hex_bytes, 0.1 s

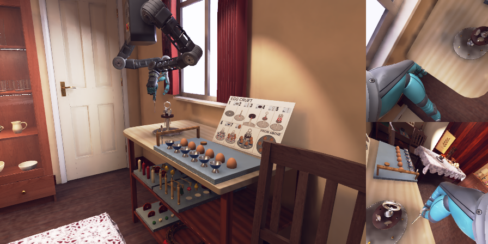R -196 190 1665, 0 100 0, -15 0 -99, 0, tips 16 39 124, 19 52 126, 6 45 63, -10 43 56. L -191 152 1957, -70 71 -9, -70 -70 -15, 96, tips 15 12 123, 21 -106 124, 4 -106 125, -13 -107 122. Base. Camera 436, 0 21 98, 100 1 0

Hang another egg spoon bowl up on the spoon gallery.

800800800800800800FF8800800800800800800800800800800800800800800800800800800000800800800800800800800800800800800800800800800
